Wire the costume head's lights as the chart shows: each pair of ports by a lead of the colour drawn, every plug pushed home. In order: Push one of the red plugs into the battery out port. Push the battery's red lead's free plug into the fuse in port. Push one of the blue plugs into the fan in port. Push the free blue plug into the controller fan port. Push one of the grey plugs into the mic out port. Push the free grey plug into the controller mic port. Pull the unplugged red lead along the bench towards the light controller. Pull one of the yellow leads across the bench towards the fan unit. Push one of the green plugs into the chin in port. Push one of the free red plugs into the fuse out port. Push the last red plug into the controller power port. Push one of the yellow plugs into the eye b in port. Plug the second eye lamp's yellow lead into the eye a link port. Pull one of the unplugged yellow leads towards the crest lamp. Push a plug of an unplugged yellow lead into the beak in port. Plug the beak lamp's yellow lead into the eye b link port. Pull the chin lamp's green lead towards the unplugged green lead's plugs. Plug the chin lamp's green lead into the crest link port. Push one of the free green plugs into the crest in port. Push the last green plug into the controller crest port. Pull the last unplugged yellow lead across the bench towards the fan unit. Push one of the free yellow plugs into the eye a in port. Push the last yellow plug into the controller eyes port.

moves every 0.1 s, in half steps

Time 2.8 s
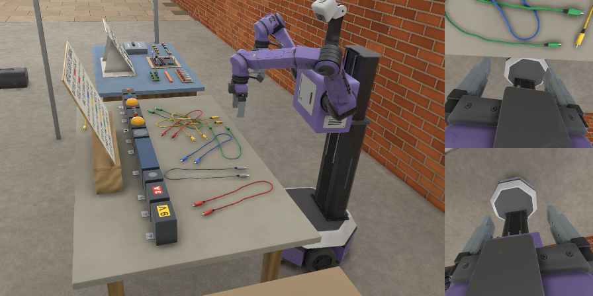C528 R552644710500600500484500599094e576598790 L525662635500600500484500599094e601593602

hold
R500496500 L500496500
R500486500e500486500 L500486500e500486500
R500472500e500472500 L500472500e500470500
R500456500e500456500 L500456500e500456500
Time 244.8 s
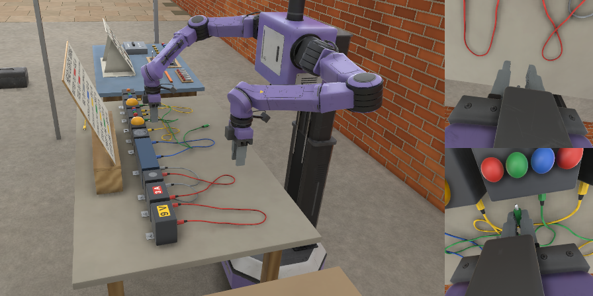C528 R434682644501600500470500595011e479591706 L520658524500600500470500595030e599587501

R479532496
hold
hold
hold
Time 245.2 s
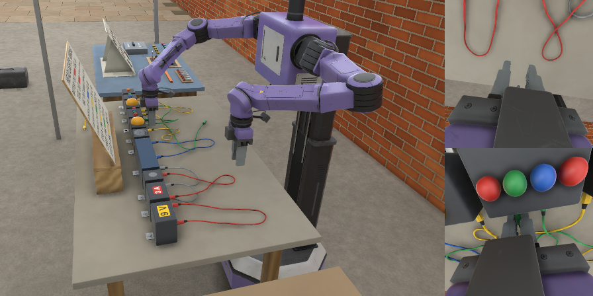C528 R432685644501600500471500596011e478593703 L520658524500600500470500595030e599587501

hold
R495498496
R489496493498500501500
R484496493
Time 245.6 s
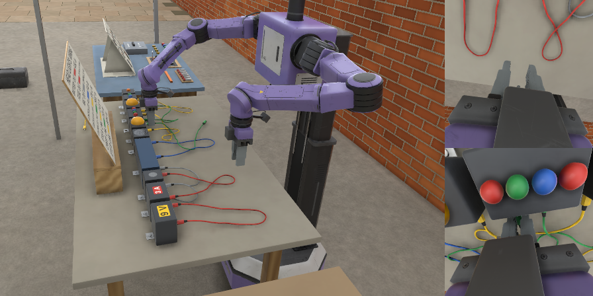C528 R431684643500600500470500596011e478593703 L520658524500600500470500595030e599587501

R482498494
R482500494
R484500493
R482500494
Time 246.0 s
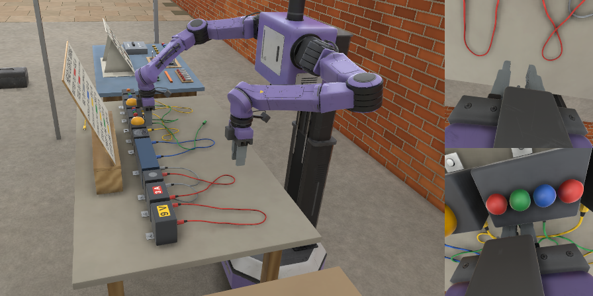C528 R428684642501600500471501596011e478594700 L520658524500600500470500595030e599587501

R482500494
R482500494
hold
hold
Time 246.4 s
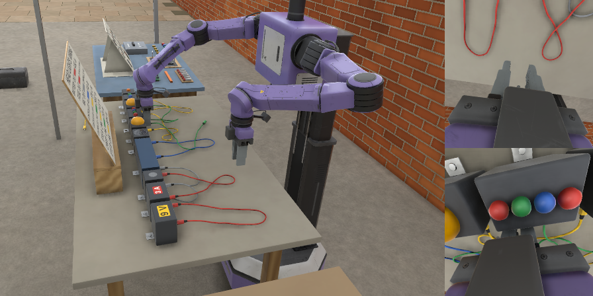C528 R427684642501600500470500596011e478595698 L520658524500600500470500595030e599587501

hold
R488500496
R485500495
R482500494
R485500495
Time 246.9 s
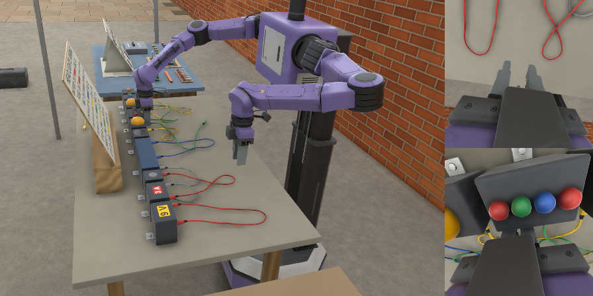C528 R427684642501600500470500596011e478595697 L521658525500600500470500595030e599587501

R491500496
R496500498499500503516e503500512
R497500499
hold
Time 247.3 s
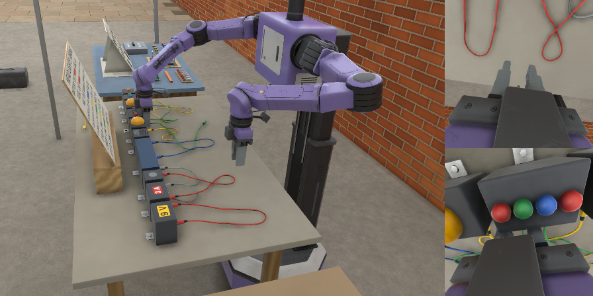C528 R426684642501600500470500596027e478595698 L520658524500600500470500595030e599586501

hold
hold
R500496500
R501490502
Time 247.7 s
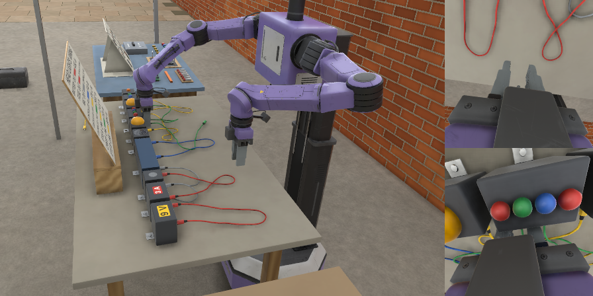C528 R426684642500600500470500596027e478595699 L520658524500600500470500595030e599586501

R512464504500502500500
R527442509501508502500
R551438523499534503500e509452569
R573452535499560505500e517452581 Le497498499
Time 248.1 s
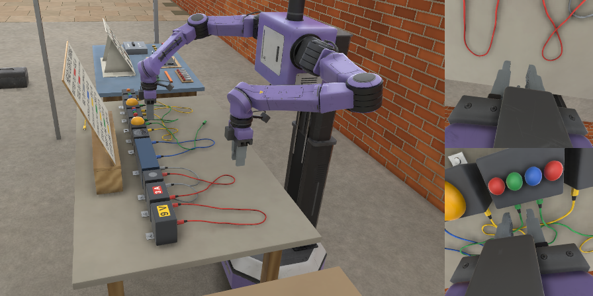C528 R432675644498600500481500598027e478589705 L520658524500600500470500595030e599587501

R586474546500582507500e521456585
R591488550500592507500e525462576
R594500551501598506500e525470564 Le500496500
R594504551502600508503e525474557
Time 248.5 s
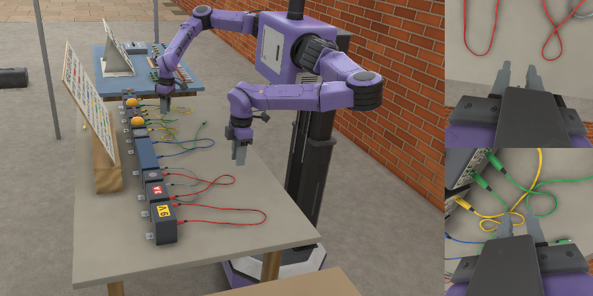C528 R448673653494600502535501594027e483582719 L520658524500600500470500595030e599586501

R597506551504600507500e524476546
R591504550506596506500e520478537
R571502539505574504500e515488524
R545500524504548502500
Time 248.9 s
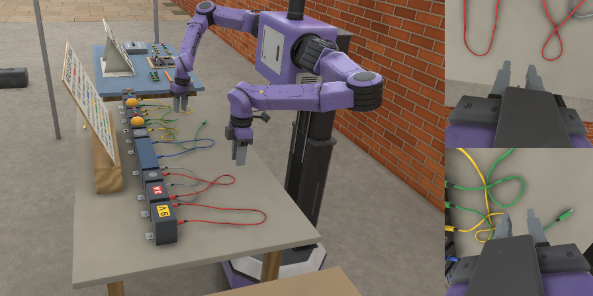C528 R461673660492599508575501566030e486579726 L520658524500600500470500595030e599586501

R528502516503528501500
R521502511502522499500
R519500512502520499500
R521500511502520499500
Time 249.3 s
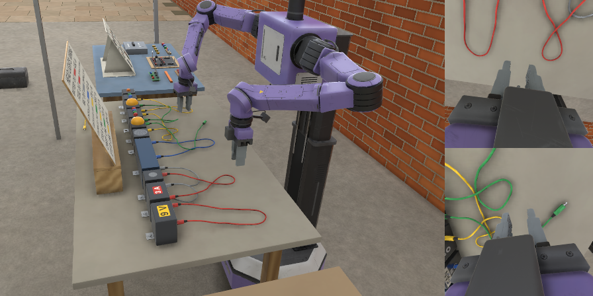C528 R465674662493599510585501553030e487578727 L520658524500600500470500595030e599586501

R521500511503520501500
R526504501502518499500e494482487
R535506488500514496500e479412431
R528504504501520497500e481338369
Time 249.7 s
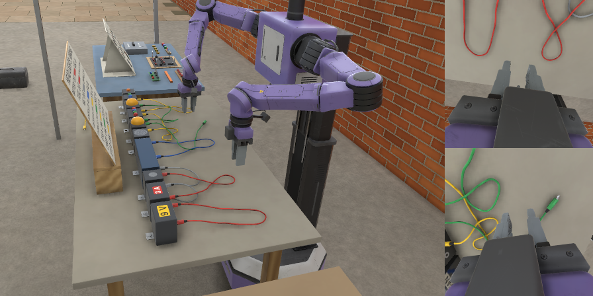C528 R471675662496599511590499543030e486573724 L520658525500600500470500595030e599586501

R522498524504530502500e502302314
R518492538508540505500e528330303
R525492537508542505500e541384321
R530496531505542504500e542430353
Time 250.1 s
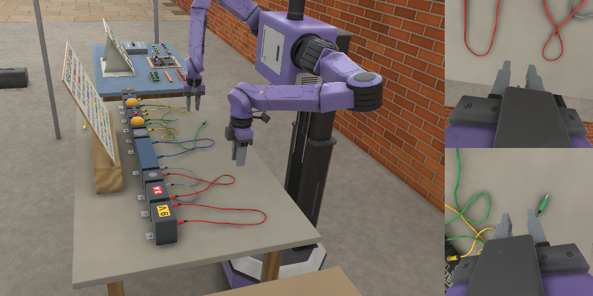C528 R476674667497599515598500522030e488544693 L520658524500600500470500595030e599586501

R532500525504538502500e536460389
R530502519503532501500e528478420
R519500512502522499500e518490456
R510500505e507496481
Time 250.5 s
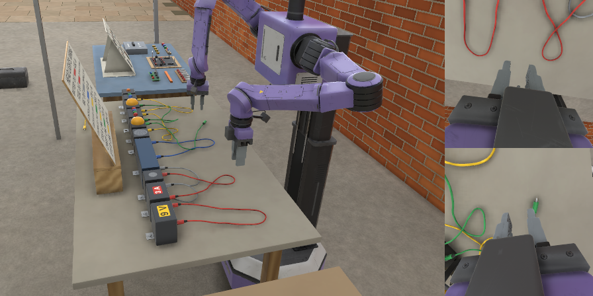C528 R480674670499599517600500504030e494538676 L520658524500600500470500595030e599586501

Re501500497
hold
hold
R516518495500514500500
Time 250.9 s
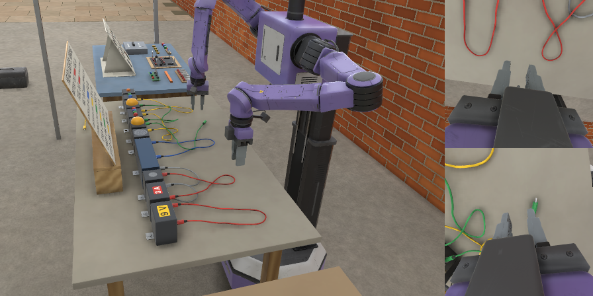C528 R480674670499599517600500503030e494538676 L520658524500600500470500595030e599586501

R531536490500530500500
R544558487500542500500
R543568486500544500500
R533568489500534500500
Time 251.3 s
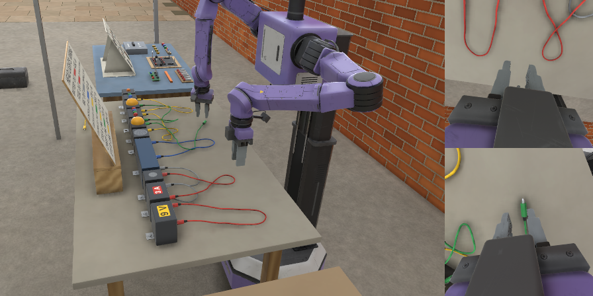C528 R487684668504598517598500479030e494545663 L520658524500600500470500595030e599586501

R520560495
R507540500
R503522501500502500500
R500508500e503510486
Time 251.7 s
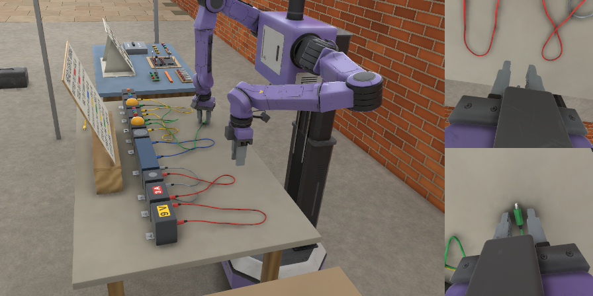C528 R489691668505599517597500474030e492553656 L520658524500600500470500595030e599586501

R500502500500500500470e506504487
Re503502493
R500500500
hold
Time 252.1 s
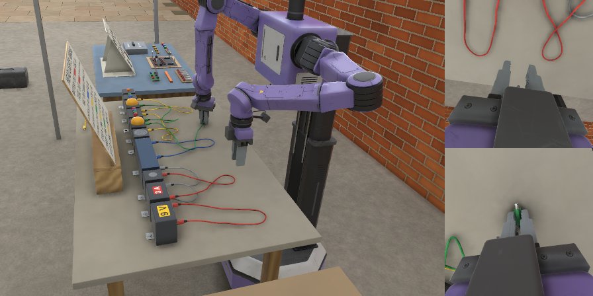C528 R489691667505599517597500474011e493553655 L520658524500600500470500595030e599586501

hold
hold
R500496500
R500470500
R498438497500498500500
